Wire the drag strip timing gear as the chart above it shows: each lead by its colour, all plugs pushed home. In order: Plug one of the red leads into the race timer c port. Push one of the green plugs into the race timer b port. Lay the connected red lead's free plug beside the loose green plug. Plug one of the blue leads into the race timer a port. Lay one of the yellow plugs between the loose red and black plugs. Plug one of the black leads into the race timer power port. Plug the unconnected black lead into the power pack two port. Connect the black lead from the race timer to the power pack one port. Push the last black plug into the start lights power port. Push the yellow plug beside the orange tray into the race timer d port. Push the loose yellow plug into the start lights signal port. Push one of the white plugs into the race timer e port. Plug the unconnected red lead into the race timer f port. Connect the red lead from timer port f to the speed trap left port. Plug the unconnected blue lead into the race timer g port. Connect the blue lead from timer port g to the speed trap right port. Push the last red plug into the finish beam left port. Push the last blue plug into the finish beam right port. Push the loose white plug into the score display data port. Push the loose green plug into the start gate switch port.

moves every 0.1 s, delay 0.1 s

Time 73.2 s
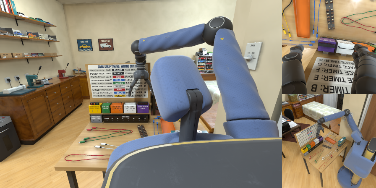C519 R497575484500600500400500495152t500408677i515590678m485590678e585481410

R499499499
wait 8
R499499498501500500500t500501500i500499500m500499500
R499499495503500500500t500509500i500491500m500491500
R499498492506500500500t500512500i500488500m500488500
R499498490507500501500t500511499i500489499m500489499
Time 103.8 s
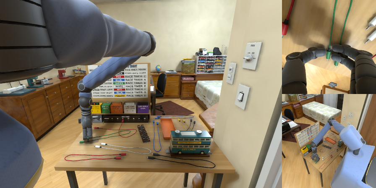C519 R406637436493600497537500407014t500481659i515518660m485517660e502491426

hold
R499500498t500505500i500495500m500495500
Rt500504500i500495500m500495500
R499499499t500498500i500495500m500500501
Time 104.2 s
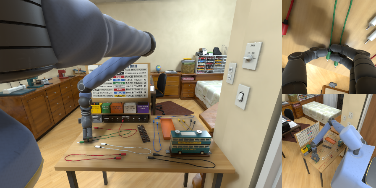C519 R406637436493600497537500407005t500485659i515513660m485513660e502491426

Ri500495500m500500499
Rt500502499i500499499m500498499
Rt500505498i500499498m500497498
hold
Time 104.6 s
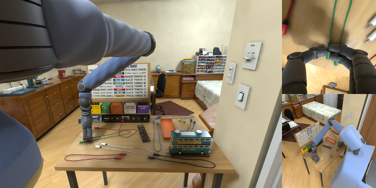C519 R406637436493600497537500407004t500485659i515510660m485512660e502491426

Rm500496499
Rt500504498i500498499
Rt500505498m500495498
Ri500497499
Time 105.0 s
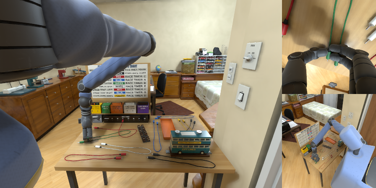C519 R406637436493600497537500407004t500485659i515510660m485513660e502491426

Rt500506497i500496498
Rm500494497
Rt500507496
Ri500495498m500493497
Rt500508495i500495497
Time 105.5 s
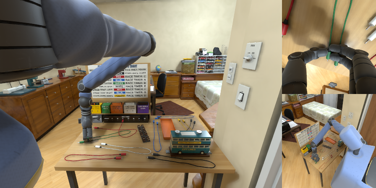C519 R406637436493600497537500407003t500485659i515510660m485513660e502491426

Rm500492496
R499495499t500509495i500494497
R499484499500501499500
R502474502501505500500t500510494i500493496m500491495
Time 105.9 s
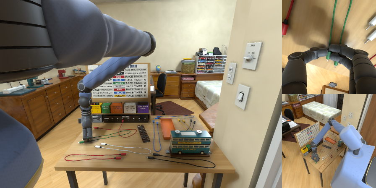C519 R406636436493600497537500407003t500486659i515510660m485513660e502491426

R509469508502513500500
R515469512503522500500t500511494m500490495
R520474517504528500500
R520482518505530500500t500512493i500492495m500489495e523495489
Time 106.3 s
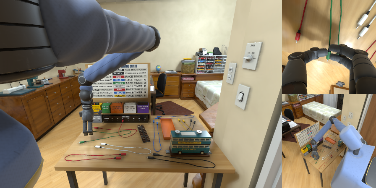C519 R410625439493600502519503402003t500486659i515510660m485513660e509484423

R521489518505531500500e518497491
R521493518505531499500e512501494
R521497519505531498500t500513492i500491495m500488494e508501496
R521499519504532498500
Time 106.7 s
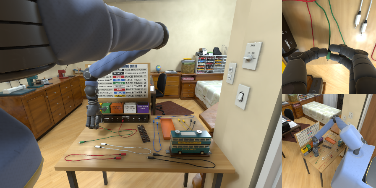C519 R420619447496599511474510404003t500486659i515510660m485513661e517483419

R521499519504532497500
R521498519504531496500
R520499519504531496500e491503505
R520501519504531496500e489504506
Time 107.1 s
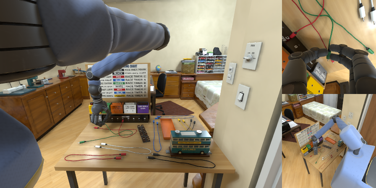C519 R430619456506598516434516427003t500486659i515510660m485513661e517484418

R520505519503531495500e485506508
R521510519502531495500e483511509
R520516520502531495500
R519520517502528495500
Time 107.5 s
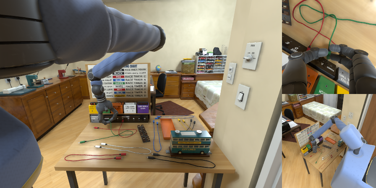C519 R439622464519597514409523465003t500486659i515510660m485513661e512486421

R514517513502521496500
R509511508501514497500
R503505503
hold
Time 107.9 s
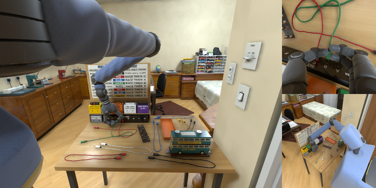C519 R446630470527596508404528497003t500486659i515510660m485513661e507493424

hold
hold
hold
hold
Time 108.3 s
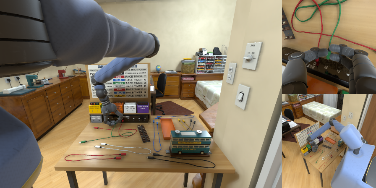C519 R446630471528596508404528498003t500486659i515510660m485513661e507493424

hold
R500501504500501500500t500514491i500489494m500486493
R500503509500502500500t500515490i500488493m500486492
R500504510501502500500t500516490m500485492
R500503510501502500500
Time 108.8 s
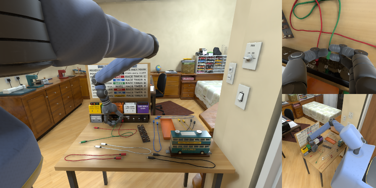C519 R447631473528596507404528499003t500486659i515509660m485513661e506494424

R500501508
R500499507
hold
hold
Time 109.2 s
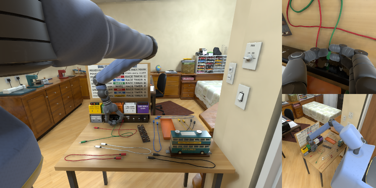C519 R447632477528596507404528501002t500486659i515509660m485513661e504495425

hold
R499497503e496500502
R499497506e495498502
R499497507
R498496508
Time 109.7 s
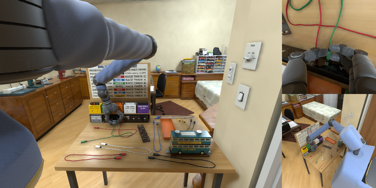C519 R447633478528596507404528501002t500486659i515509661m485513661e504495425

R499498508
R499497509
R499498506
hold
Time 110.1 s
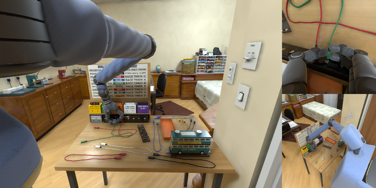C519 R447632479528596507404528501002t500487660i515510661m485513662e503494426

hold
R499498503
R499498500
R499498499t500510493i500493495m500490494
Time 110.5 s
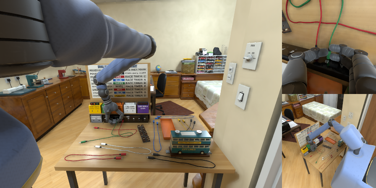C519 R447632479528596507404528501002t500487660i515509661m485513662e503494426

R499498498t500499497i500503498m500500497
Rt500492499i500511499m500507498
R499498498t500490500i500512500m500508499
Rm500508500
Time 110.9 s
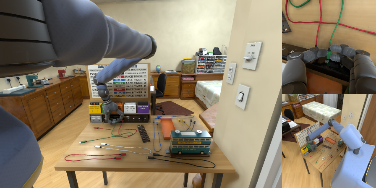C519 R447632479528596507404528501010t500483658i515515659m485516659e503494426

Rt500497500m500504500
Ri500501500m500501500
hold
R499497498
R497490494
R494483490500499500500t500504500i500496500m500496500
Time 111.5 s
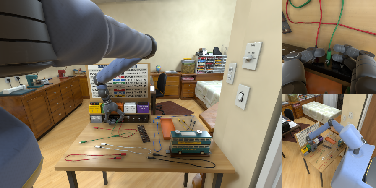C519 R447632479528596507404528501021t500477658i515521660m485521660e503494426

R489479488501494501500t500504499i500497499m500498499
R486478488502487503500t500503500i500497500m500497500
R482478489503480504500t500503499i500497499m500497499e517484492
R479480488503474506500t500507496i500494497m500494497e520486491
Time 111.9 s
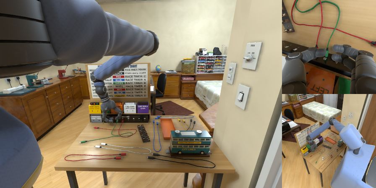C519 R443624475525596512404526492015t500481658i515519660m485519659e507489424

R478486488503472507500t500500499i500499500m500499500e525491488
R478490489503471508500t500498501i500501501m500501501
R478498488502471508500t500496503
R478498489502471508500
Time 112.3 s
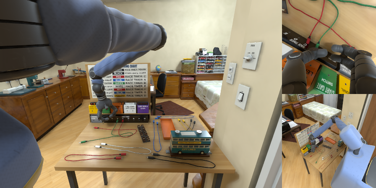C519 R434619471510597523412519456010t500483656i515516659m485516659e516484419

R478500489501471509500m500501501
R478499490499472509500e524507486
R478498491499472509500
R477499491498471509500
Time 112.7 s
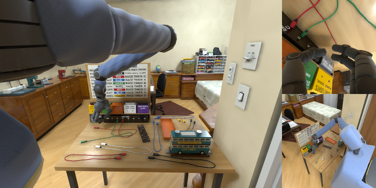C519 R424619467489596524437511423014t500481658i515517660m485517660e525486414

R477503490497472509500e508508495
R479505492497474508500
R483508493497479507500
R488509495497485505500
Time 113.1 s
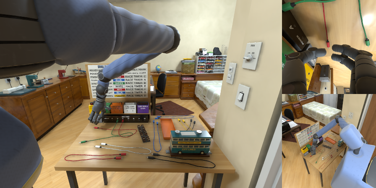C519 R413620462469594510476503403014t500481658i515517660m485518660e527489412

R494505498499492503500
hold
hold
hold
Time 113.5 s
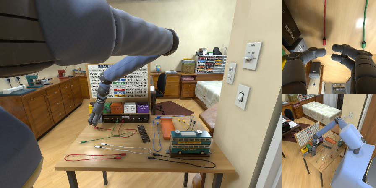C519 R411623462465593506485500401014t500481659i515517660m485518660e527490413

hold
R499499499
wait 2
R506501500499504497500
R514503502499508494500
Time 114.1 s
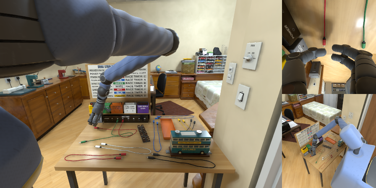C519 R411623462465593506485500401014t500481659i515517660m485518660e527490413

R522505503498511491500
R526507504497513488500e489494507
R522511503496512487500e480495514
R516516503496509486500e471498517
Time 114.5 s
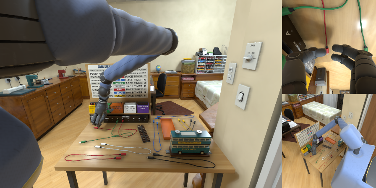C519 R420625463476597507471499404014t500481658i515517660m485518660e525489414

R508518502497505488500
R502519501498502491500
R500518499
R499514499500500498500
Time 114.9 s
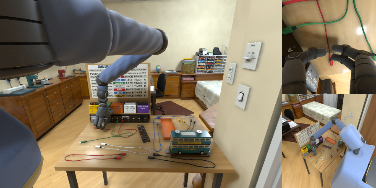C519 R425635464493600503462500408014t500481659i515517660m485518660e514491421

R500509498
hold
hold
Rt500504500i500497501m500496500
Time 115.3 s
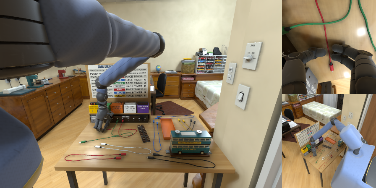C519 R425638464494600503462500408014t500481658i515517659m485518660e513492421

Rt500505500i500496501m500495500
Rm500495500
Rt500504500i500496501m500495500
Rt500503500i500496501m500495500
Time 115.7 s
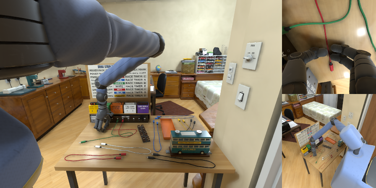C519 R425638464494600503462500408006t500485658i515513659m485514660e513493421

Rt500503500i500496501m500495500
Rt500504500i500496501m500495500
Rt500504500i500496501m500495500
Rt500504500i500496501m500495500
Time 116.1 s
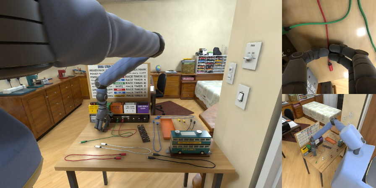C519 R425638464494600503462500408000t500489658i515509659m485508660e513492421

Rt500504500i500496501m500495499
Rt500505500i500496501
Rt500501499i500499500m500497498
Rt500504497i500497498m500495497
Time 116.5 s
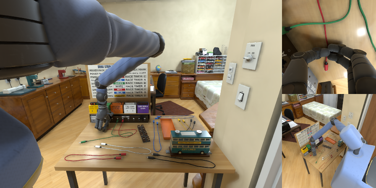C519 R425637464494600503462500408000t500491660i515506660m485506661e513492421

Rt500507495i500494497m500492496
Rt500508495i500494497m500492496
hold
hold
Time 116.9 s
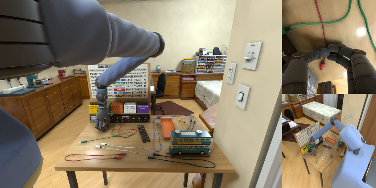C519 R425638464494600503462500408000t500491659i515505660m485505661e513492421

hold
hold
hold
hold
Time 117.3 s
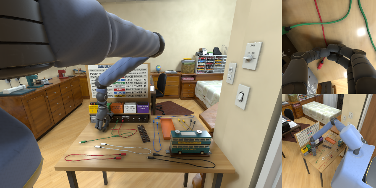C519 R425638464494600503462500408000t500492659i515505660m485504661e513492421

R507497495
R515495492500501500500
R519495490500502500500
R519496490500502500500
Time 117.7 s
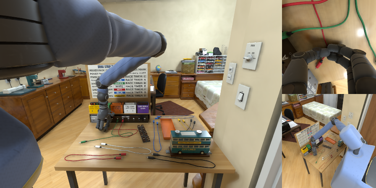C519 R428637462494600503461500408000t500492659i515505660m485504661e516492420

R518498489500502500500e517499491
R518499490e515498492
R517500491499501500500
R515499493500502500500
